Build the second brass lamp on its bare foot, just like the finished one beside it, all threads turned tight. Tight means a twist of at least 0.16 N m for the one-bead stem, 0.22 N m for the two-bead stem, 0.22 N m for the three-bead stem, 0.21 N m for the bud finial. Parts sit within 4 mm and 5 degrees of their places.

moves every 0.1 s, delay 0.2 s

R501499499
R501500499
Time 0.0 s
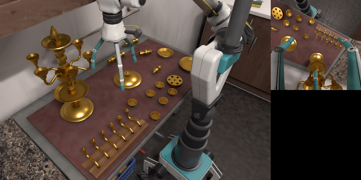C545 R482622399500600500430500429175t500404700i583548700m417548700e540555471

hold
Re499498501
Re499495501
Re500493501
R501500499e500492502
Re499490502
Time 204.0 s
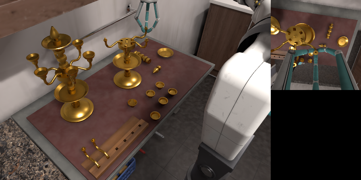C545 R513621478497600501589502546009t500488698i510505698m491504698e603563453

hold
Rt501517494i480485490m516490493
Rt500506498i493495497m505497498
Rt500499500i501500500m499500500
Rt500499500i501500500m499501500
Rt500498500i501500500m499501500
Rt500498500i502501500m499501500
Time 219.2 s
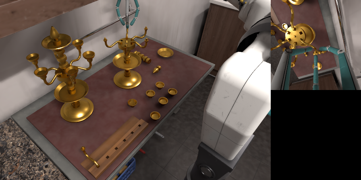C545 R490622493498600497499503600031t500478699i519510699m481511699e573556452

R505466493
R512475483m499500500
R524483469500499500500e536495505
R535487453500496500500e553497505
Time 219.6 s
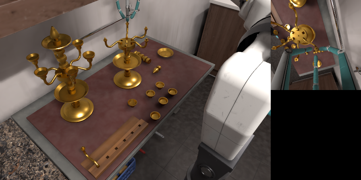C545 R490611493498600497499503600031t500478699i519510699m481511699e573552452

R542490440500493500500e560499504
R545494431500490500500e562501501
R542500426500488500500
R538508423500487500500
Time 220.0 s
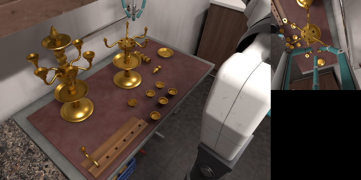C545 R501606479498600498494502600031t500478699i519510699m481511699e592551454

R532516422500486499500
R525524421499486499500
R516531422499485499500
R508537423499485499500
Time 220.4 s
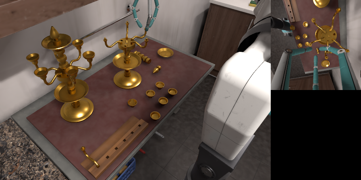C545 R513608458498600499482501598031t500478699i519510699m481511699e604552453

R499542426500485500500e492514502
R491546428500486500500
R482547431500486500500
R475548433499487500500
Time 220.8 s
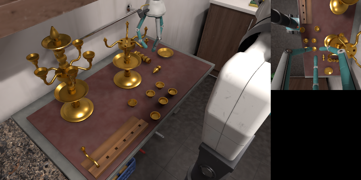C545 R517620433499600499466501594031t500478699i519510699m481511699e606557453

R469547435500487500500
R464546437500487500500
R460544438500488500500
R456542439500488500500e431530485
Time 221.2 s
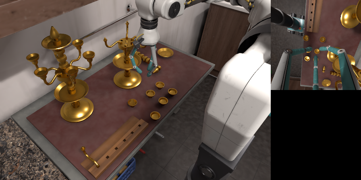C545 R510636411499600499452501588031t500478699i519510699m481511699e591564454

R453539440500489501500e430527479
R450536441501489501500e430525474
R448534442501490501500e431525468
R446531442500490501500e433523463
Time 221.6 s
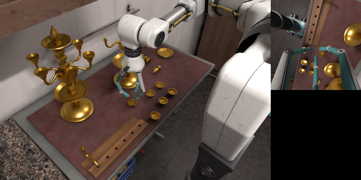C545 R494652389500600499439501579031t500478699i519510699m481511699e560576447

R443528442500490501500
R442524442500490501500
R441521443501491501500
R442518444501492501500
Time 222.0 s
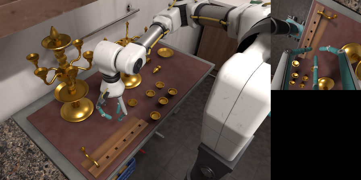C545 R478661373500600500431501573031t500478699i519510699m481511699e542582437

R447514450e452508448
R456510458500497501500e463504456
R469505471
R484502484
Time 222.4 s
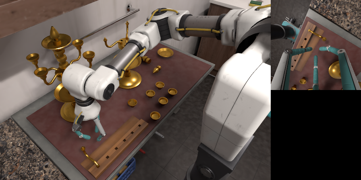C545 R457668354501600501425500566031t500478699i519510699m481511699e520586416

R494500493
hold
hold
hold
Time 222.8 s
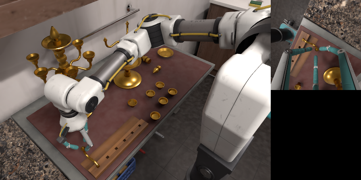C545 R451670348500600500424500565031t500478699i519510699m481511699e516587412

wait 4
R500500500
hold
hold
hold
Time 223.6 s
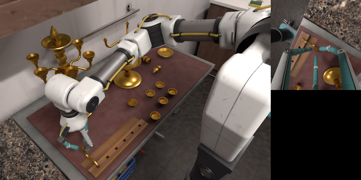C545 R451670348500600500424500565031t500478699i519510699m481511699e517587412

R499508500
R497516501500499500500
R497523501
R498523500
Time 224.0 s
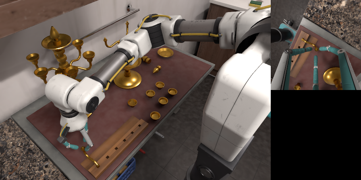C545 R451671349500600500424500565031t500478699i519510699m481511699e517587412

R500517499
hold
hold
hold
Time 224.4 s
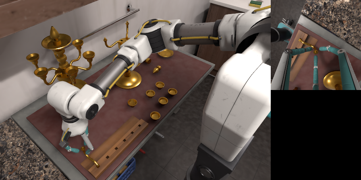C545 R450678349500600500423500564031t500478699i519510699m481511699e517591410

hold
Rt500502500i498500500m502499500
Rt500507500i493497500m507497500
Rt500511500i490495500m510495500
Rt500511500i491494500m510495500
Rt500504499i494496498m506496498
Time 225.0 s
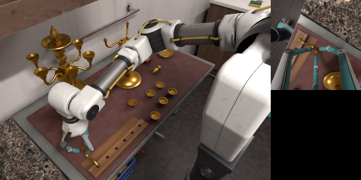C545 R450678349500600500423500564022t500483699i515509699m485509699e517591410

Rt500511495i486491493m513492493
Rt500519491i476485487m522487488
Rt500521491i475485487m523487488
R500497498t500517494i479487490m518490492
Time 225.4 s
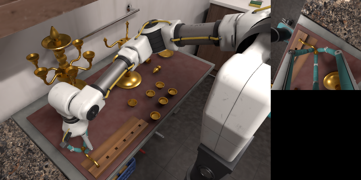C545 R450678349500600500423500564010t500488698i510506698m492505698e517591410

R500485498t500512495i484489492m513492494
R503472500
R518464511e510480524
R537463524i484489493m513493495
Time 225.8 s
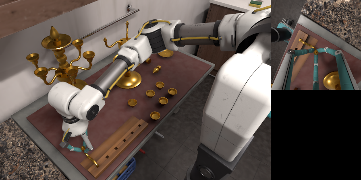C545 R450678349500600500423500564009t500488698i509507698m492505697e517591410

R555467536t500516494i482487491m517492493
R565471543500499499500t500518494i480485490m520490492
R569473547t500520492i477483488m522489490e558484556
R568472549500498499500e563481553
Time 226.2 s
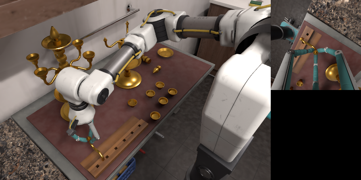C545 R462665357499600500423499564009t500488698i509506698m492504697e528584426

R566470550e567477549
R563468551500498498500e570475544
R559464552500498498500e572472538
R555461554500498498500e576470533
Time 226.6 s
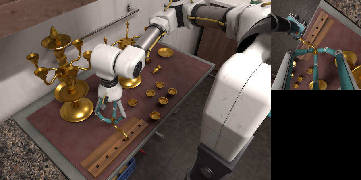C545 R484656374499600500422499563008t500488698i509506698m492504697e550577443

R549457556500498499500e578466527
R542454559500498499500
R534451561500497498500
R524449564500497498500i478482488
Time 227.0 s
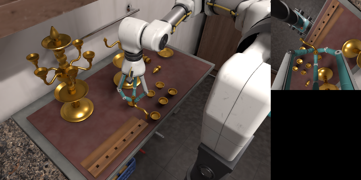C545 R502644392499600500421500561008t500488698i509506698m492504697e575567452

R511448566500497498500
R500448568500497499500
R487451568500497499500
R476455569500497499500
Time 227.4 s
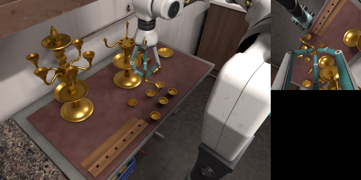C545 R510627414501600499419501558008t500488698i509506698m492504697e592557454

R465462568500497499500e482483499
R457468568
R451476567501497499500
R448483566i478481487
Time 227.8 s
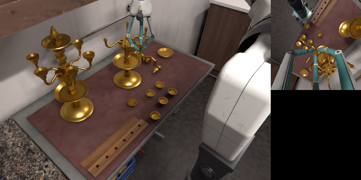C545 R502614437501600498417502556008t500488698i509506698m492504697e588552454

R446491565501497500500
R445498565e440498489
R446505563501498500500e435500484
R449510559e432500479
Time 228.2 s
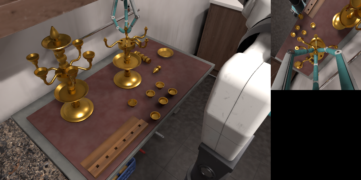C545 R487608456502600498416503553008t500488698i510505698m493504697e576550453

R460515545e444504479
R473518529
R487514515
hold
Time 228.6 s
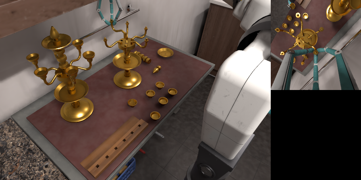C545 R469612478503600497415504552008t500488698i510505698m493504697e551550445

hold
hold
Ri478481487m520490491
hold
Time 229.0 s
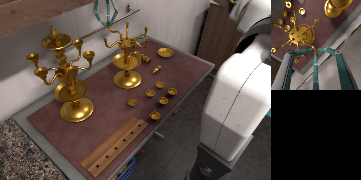C545 R467615481502600498415503552008t500488698i510505698m493504697e550551445

hold
hold
R500498497
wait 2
R500499497499496501500
R500501498498494502500
R500501498497494502500
